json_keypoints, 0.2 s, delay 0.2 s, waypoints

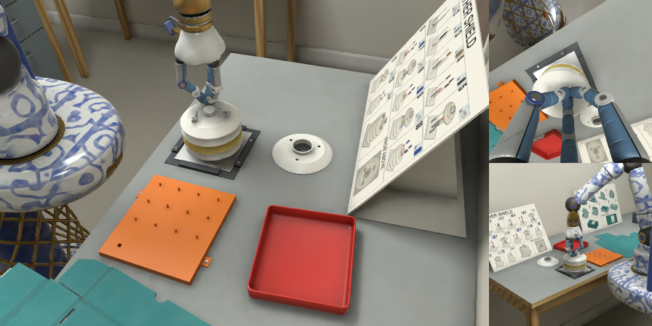R 384 176 106, 1 0 -100, 85 52 0, 1, tips 0 -8 145, 7 4 146, -10 0 146. Base. Camera 729 -473 614, -28 67 -69, 94 34 -6
{"arm": {"points": [383.8, 176.3, 226.0, 375.5, 170.7, 106.0, 393.4, 181.7, 106.1], "thumb": [0.0, -7.8, 145.1], "index": [6.9, 4.3, 145.5], "middle": [-9.5, 0.0, 146.3]}, "base": [0.0, 0.0, 0.000]}

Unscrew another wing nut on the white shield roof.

{"arm": {"points": [383.9, 176.8, 224.3, 379.6, 167.2, 104.4, 389.1, 184.8, 104.3], "thumb": [0.0, -2.2, 142.3], "index": [-2.6, -1.8, 140.2], "middle": [3.5, -1.9, 139.4]}, "base": [0.3, -0.5, 0.000]}
